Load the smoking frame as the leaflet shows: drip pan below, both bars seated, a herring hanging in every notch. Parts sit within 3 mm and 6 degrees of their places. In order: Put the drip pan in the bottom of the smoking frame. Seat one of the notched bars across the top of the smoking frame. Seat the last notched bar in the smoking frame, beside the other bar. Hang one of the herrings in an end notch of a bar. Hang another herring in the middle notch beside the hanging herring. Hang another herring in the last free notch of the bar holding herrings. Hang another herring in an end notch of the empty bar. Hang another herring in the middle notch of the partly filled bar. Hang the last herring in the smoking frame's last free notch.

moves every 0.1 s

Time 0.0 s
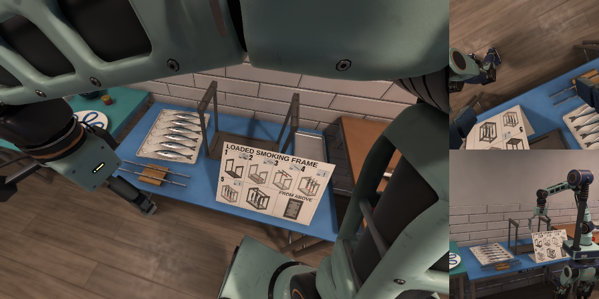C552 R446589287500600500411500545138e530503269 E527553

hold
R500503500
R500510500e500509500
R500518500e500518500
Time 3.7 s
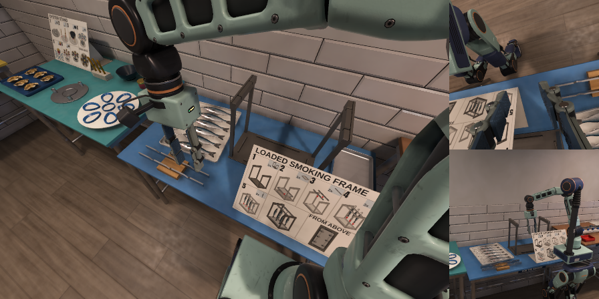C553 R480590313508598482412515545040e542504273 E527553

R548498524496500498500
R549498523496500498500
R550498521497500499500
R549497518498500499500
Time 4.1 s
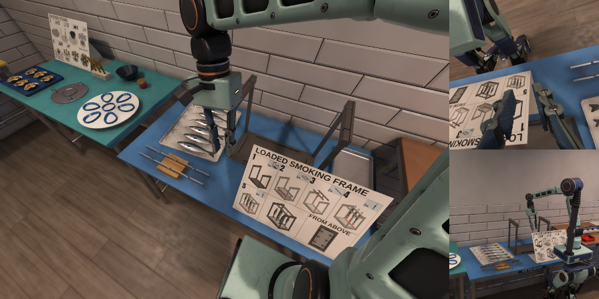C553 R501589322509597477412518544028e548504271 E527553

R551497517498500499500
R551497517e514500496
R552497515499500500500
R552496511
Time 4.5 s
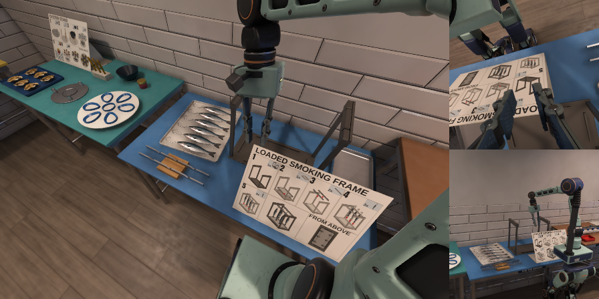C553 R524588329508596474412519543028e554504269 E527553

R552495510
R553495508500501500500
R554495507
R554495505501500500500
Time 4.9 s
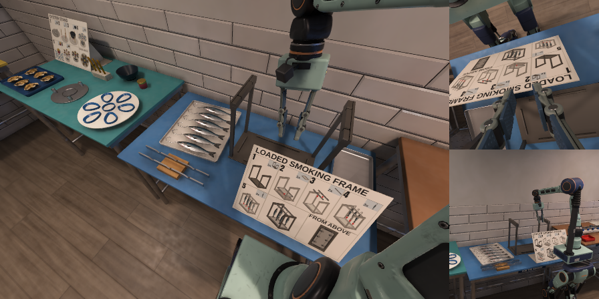C553 R548585333507596474412518544028e558503266 E527553

R554495504502500500500
R553494502503500500500e510500492
R554494501503500500500
R553495500503500500500
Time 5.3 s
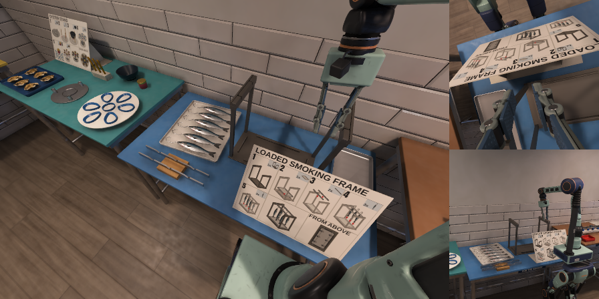C552 R571583333505597478412515545028e562503262 E527553

R554496500503500500500
R554498500503500501500
R553501501503500501500
R552507503503500500500
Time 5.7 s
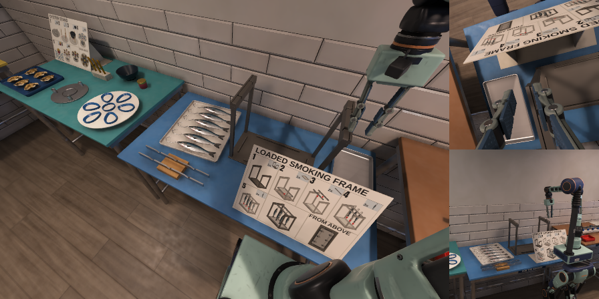C552 R595583334503598483412511546028e569505261 E527553

R550514505504500500500e527510503
R544526508504500500500
R536536512504499501500
R527543515504499501500
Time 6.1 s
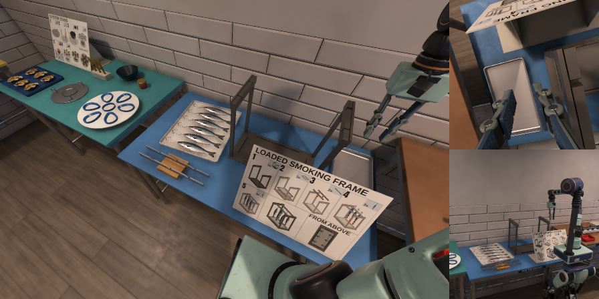C552 R614595338501599488411506546028e581510264 E527553

R522547517504500500500
R518548517503500500500
R515548518503500500500e524522514
R513549518504500500500
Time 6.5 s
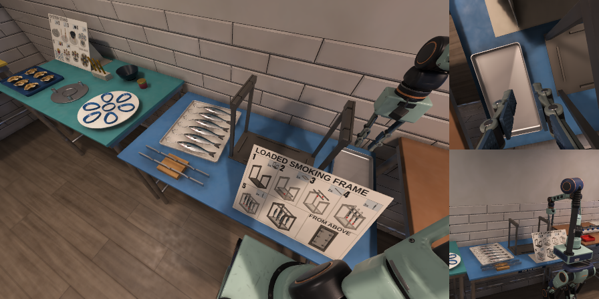C553 R622616345500600492411504546028e592519270 E527553

R512549518504500500500
R511549518503500500500
R510550518503500500500
R509550517503500500500
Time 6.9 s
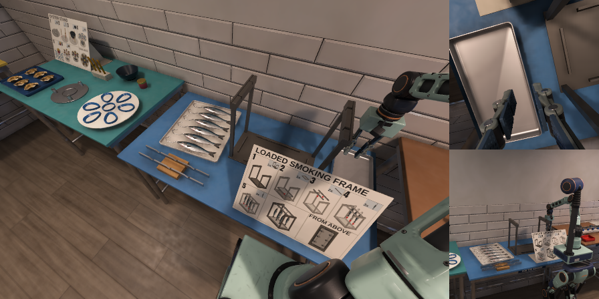C553 R627638352499600496411501546028e601531278 E527553

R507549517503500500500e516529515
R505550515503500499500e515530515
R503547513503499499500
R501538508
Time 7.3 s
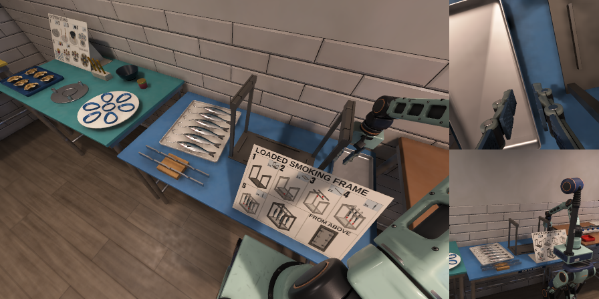C553 R629659358499600499411500545028e607544285 E527553

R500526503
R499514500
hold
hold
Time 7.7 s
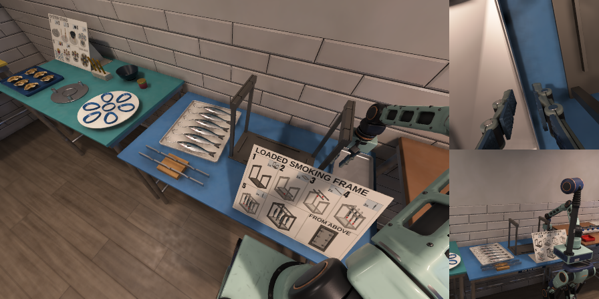C552 R629665359500600500411500545028e608548288 E527553

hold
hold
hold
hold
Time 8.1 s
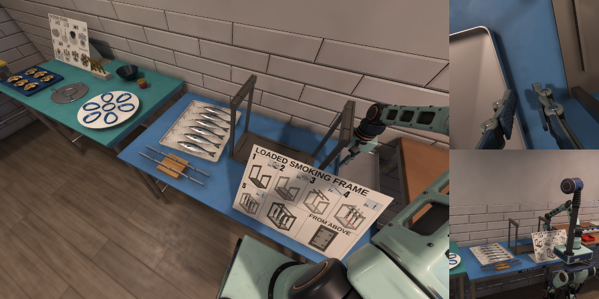C552 R629664359500600500411500545028e608548287 E527553

hold
hold
R507500505
R515500509500501500500
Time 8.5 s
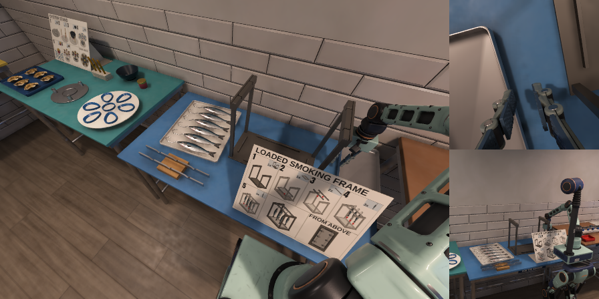C552 R631664360500600500411500545028e609549288 E527553

R520501512
R523501514
R519501513
R515500510
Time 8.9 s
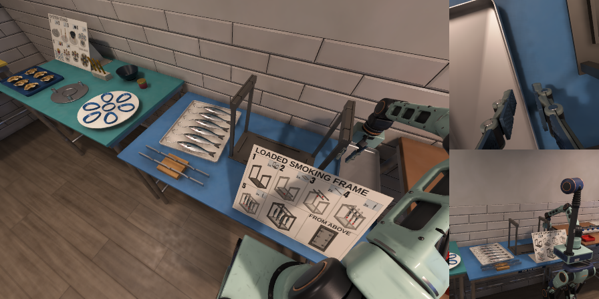C553 R640665365499600500411500546028e610556292 E527553

R508500505
hold
hold
hold
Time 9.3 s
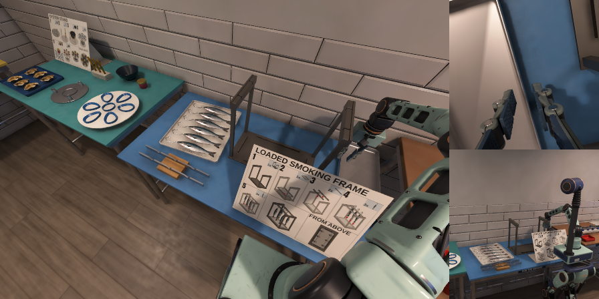C552 R641665366500600500411500546028e610558293 E527553

R500507500
R500514500
R500518500
R500518500
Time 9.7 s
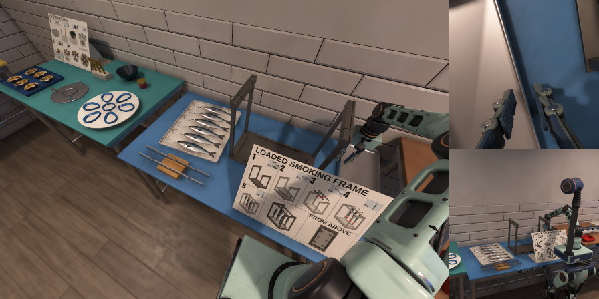C552 R641671366500600500411500546028e610561294 E527553

R499517500
R500513501
R500507500
hold
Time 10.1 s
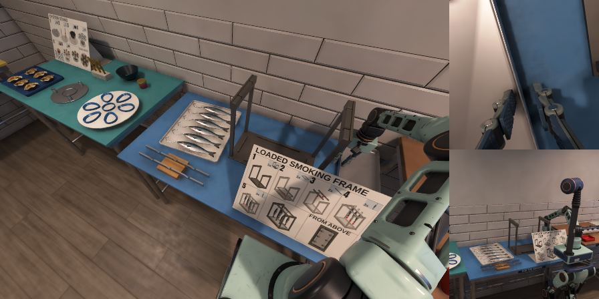C553 R641676366500600500411500546028e611564295 E527553

hold
hold
R500500500500500500472
hold
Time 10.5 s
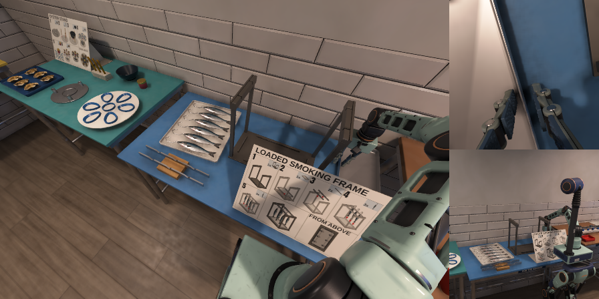C552 R641675366500600500411500546021e611564295 E527553

hold
hold
hold
hold
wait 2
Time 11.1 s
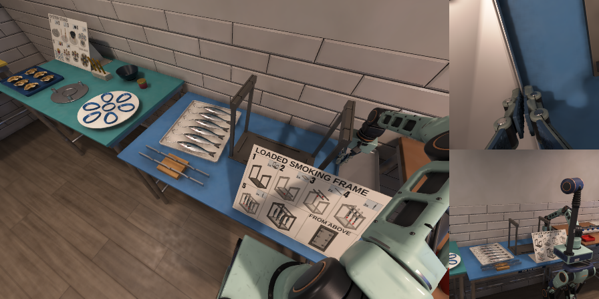C552 R641675366500600500411500546002e611564295 E527553

R500488500
R500476500e500488495
R500465500e499483493
R498458500e496477493
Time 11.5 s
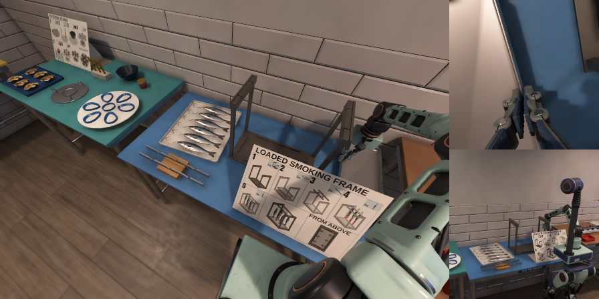C553 R641667366499600500411499546002e610560293 E527553

R492452497499499499500
R487449494499498499500
R485449493500496499500
R486448493500494499500
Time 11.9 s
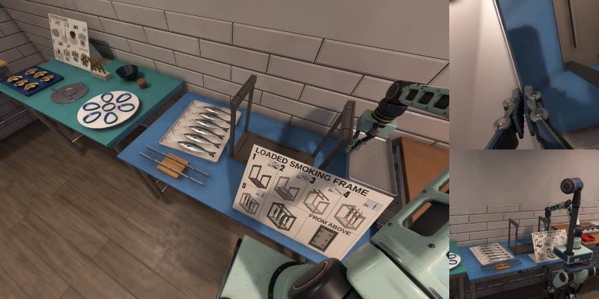C553 R636645364500600501410500543002e606545287 E527553

R489447492500493499500
R491447492500492499500e490474483
R491448492500491499500
R491448492501491498500
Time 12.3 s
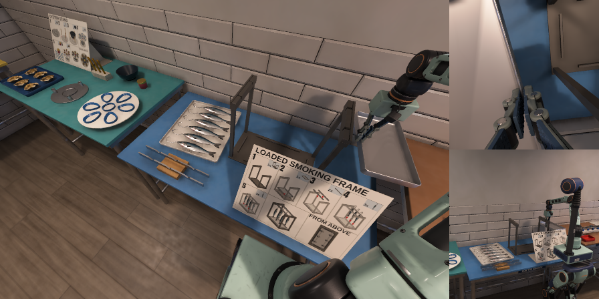C553 R631622361501600502405500532002e601532279 E527553

R490447492501490498500
R489447492500489498500
R489448493500489498500
R485449495500488498500e486484489
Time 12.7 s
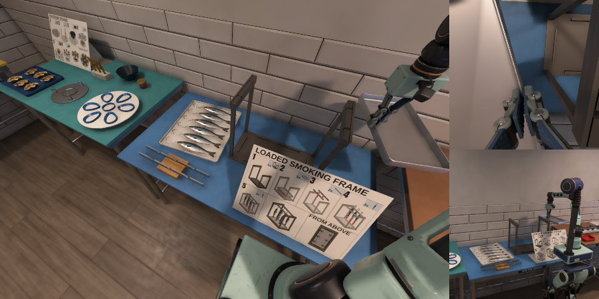C553 R627599357502600503401502516002e594522273 E527553

R480453497501485498500
R475460498501483497500
R469473500501483497500
R463484501501482497500
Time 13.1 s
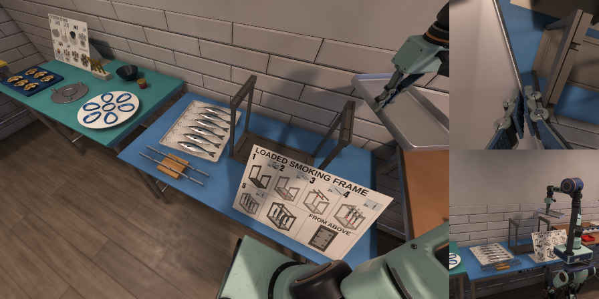C552 R615582357504600506401505491002e588515268 E527553

R461493502501482497500
R460496502500482498500
R458498503500482498500e488492494
R458499503501482497500e488492494
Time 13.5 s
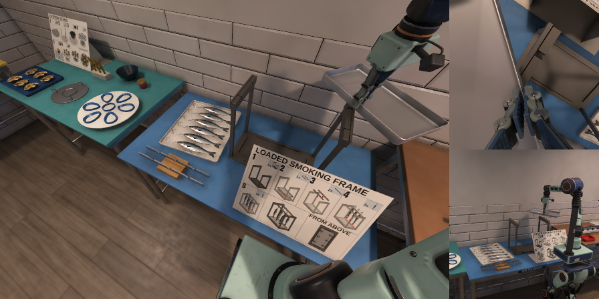C553 R598581357505600508407508464002e581511265 E527553

R458498502501482497500
R458497502501482498500
R458498503500482498500
R458498503500482497500
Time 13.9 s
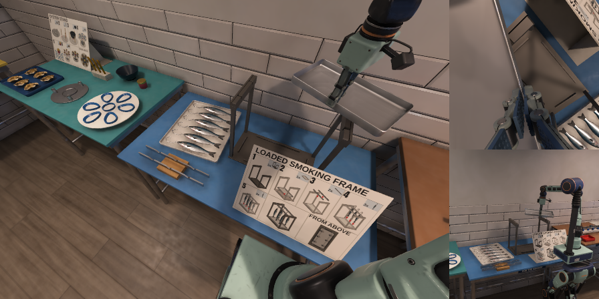C552 R579580359506599510421511439002e576508264 E527553

R458497502500482497500
R459497501500482498500
R460497500500482498500e494499502
R462498500500484498500e495499503
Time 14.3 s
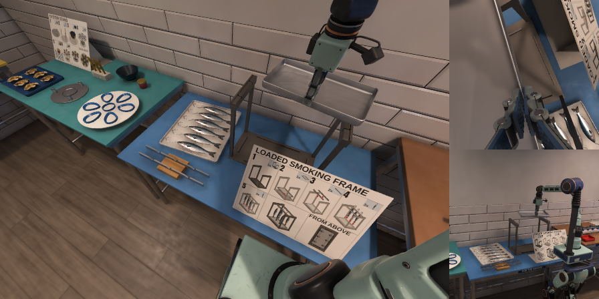C553 R561580359506599511442512420002e572507265 E527553

R470498499500488498500e495499503
R480498499500491499500
R490498500501495500500
hold
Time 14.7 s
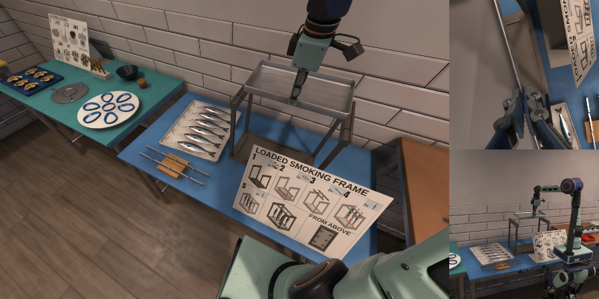C553 R551579359506599511454512412002e571507267 E527553

hold
hold
R500510500
R501523500499500500500
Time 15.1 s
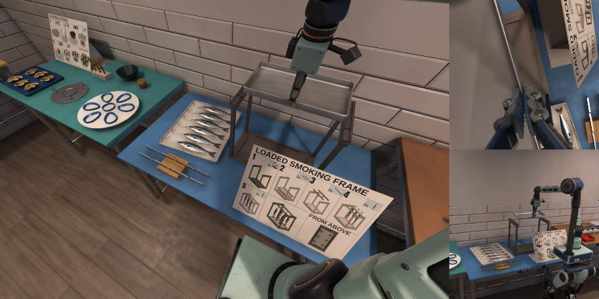C552 R551582359506599511454512412002e571507267 E527553

R502535500498500501500
R501543501498500502500
R501545500498501502500
R501546500498501502500
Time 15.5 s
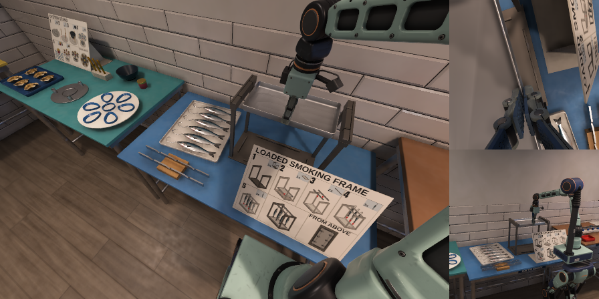C553 R552602359503600506453506412002e576511273 E527553

R501545500499500501500e514513516
R500543499
R500540500
R499539499501500500500
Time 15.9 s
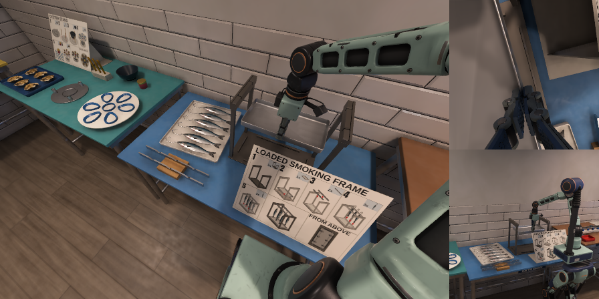C552 R552622359502600504453505412002e581517280 E527553

R500540500
R500539500
R500539500
R500540500e507517518
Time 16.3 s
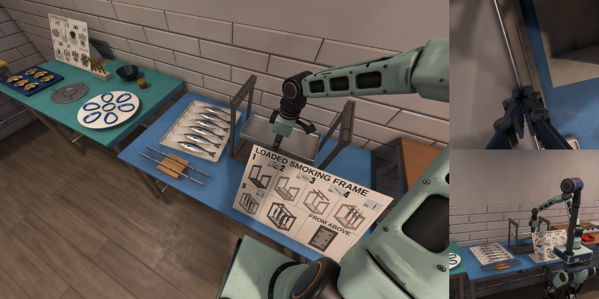C553 R552640359502600504453505412002e583523288 E527553

R500540499e507519518
R500539500e503517517
R499539500e501518519
R500538500e500517518
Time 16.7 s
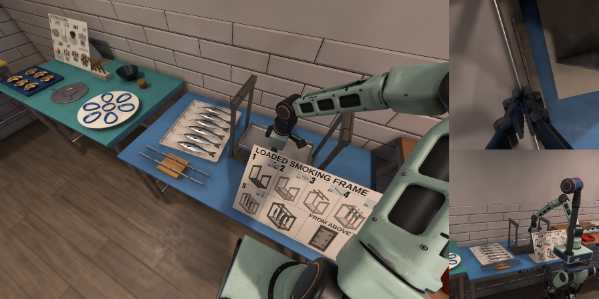C553 R552658359502600504453505412002e585532296 E527553

R500531499501500500500e499514514
R500521499e498510510
R500510500e498505506
Re498501502
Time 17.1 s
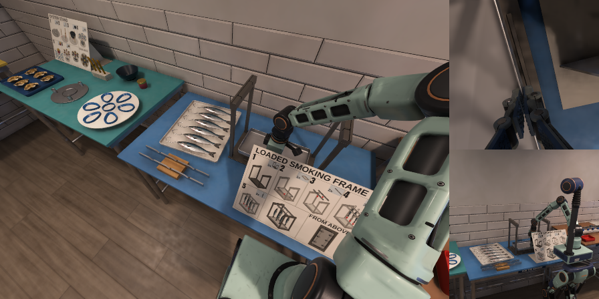C553 R552667359502600504453504412002e586537301 E527553

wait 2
R500499500
R500500500
R501507500498500501500
R502513501496499502500
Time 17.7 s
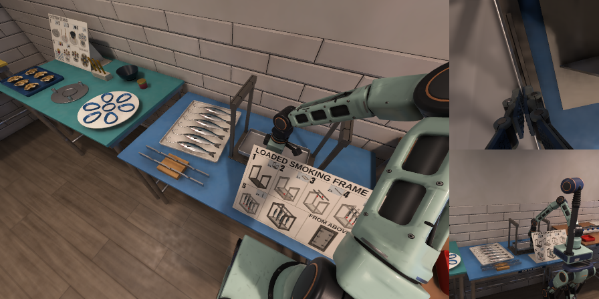C552 R552668359501600502453503412002e586539303 E527553

R502516501
R501513500
R500507500
R499503500500501500522
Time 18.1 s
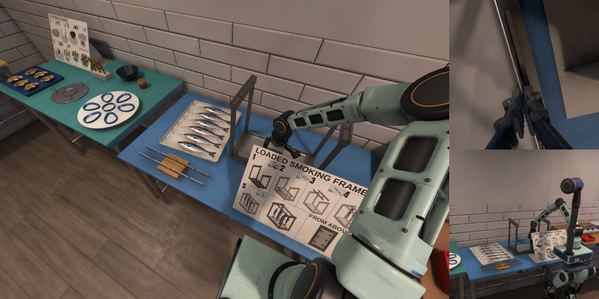C553 R553674359500600501454501411002e587543305 E527553

hold
hold
hold
hold
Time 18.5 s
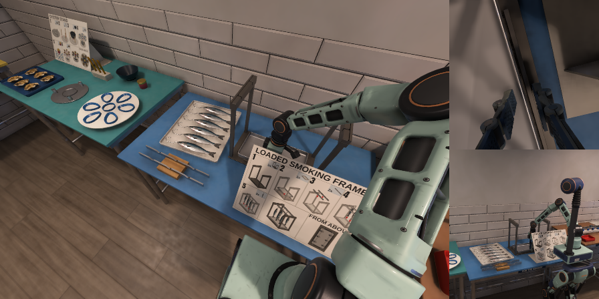C552 R552674359500600500453500412028e587544306 E527553

hold
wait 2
R500488500
R500475500500500500492
R497464501
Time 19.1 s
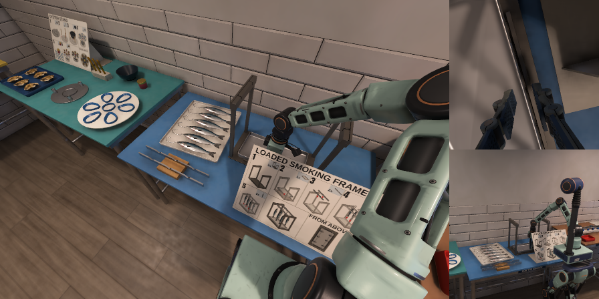C552 R552669359500600500453500412028e587540303 E527553

R492458502500500501500
R484454504501500501500
R478453506502500501500
R473455506502500502500
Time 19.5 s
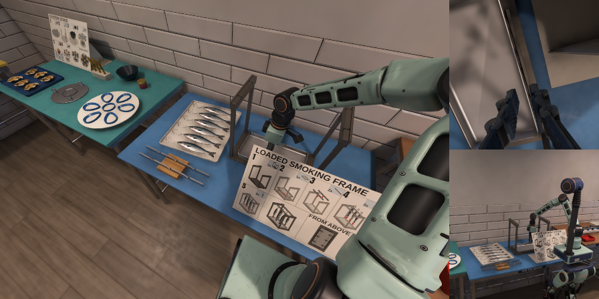C552 R546649361499600503453502412020e583530296 E527553

R471457506501500502500e490486491
R468458506502500501500e488487493
R465461504502500501500e485487494
R461465499502500502500e482487495
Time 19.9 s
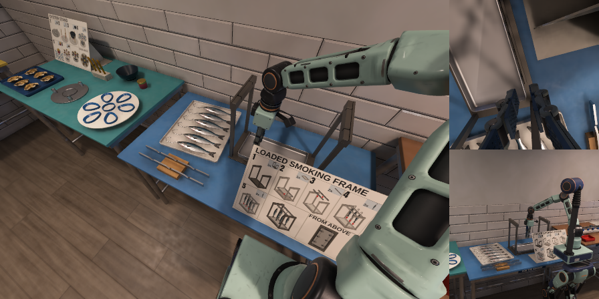C552 R532630363497600506453503412020e577523292 E527553

R458471497
R454481494501500500500
R450490494501500500500
R449500496
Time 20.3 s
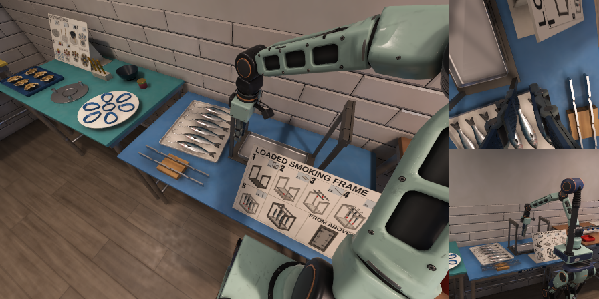C552 R511621361496600508453505412020e567519293 E527553

R450509499
R450516501
R450519503499500499500e471519528
R452520505e470523529
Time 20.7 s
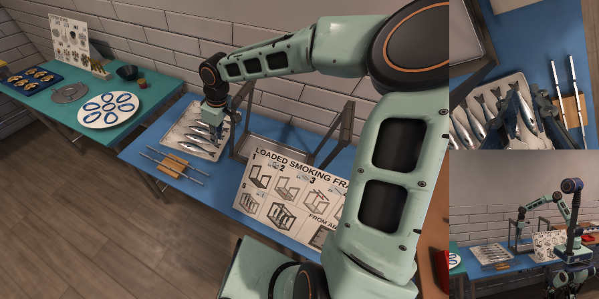C552 R489627361497600507453505412020e554525304 E527553

R453522506499500500500
R454523506499499500500
R453524507499499500500
R453525507499500500500
